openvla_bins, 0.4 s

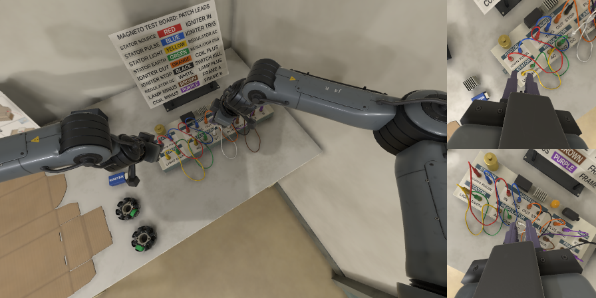R -33 -113 656, -40 9 91, 31 -92 23, 20. L -227 -9 611, 3 -9 100, 94 34 0, 20. Base. Head -3 66. Camera 736, 0 -40 -92

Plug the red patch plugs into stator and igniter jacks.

176 121 115 126 158 83 165 147 138 107 90 115 161 220 128 128 128 128 128
